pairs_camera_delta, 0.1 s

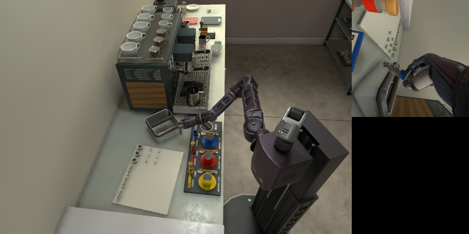R 27 48 1447, -64 3 77, -71 37 -60, 17, tips 12 24 104, 20 54 105, 5 54 105, -9 36 47, -18 35 43. Base. Camera 1208, -8 -67 -74

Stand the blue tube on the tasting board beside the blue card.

position x=+26 y=-6 z=+1 rotation rx=+6.7 ry=-6.3 rz=-2.5 grip=-15 thumb thumb_x=+1 thumb_y=+13 thumb_z=-4 index index_x=-1 index_y=-6 index_z=-2 middle middle_x=+0 middle_y=-6 middle_z=-3 ring ring_x=+0 ring_y=+0 ring_z=+0 little little_x=+0 little_y=+0 little_z=+0 | base forward=+0 left=+0 turn_left=+0.0
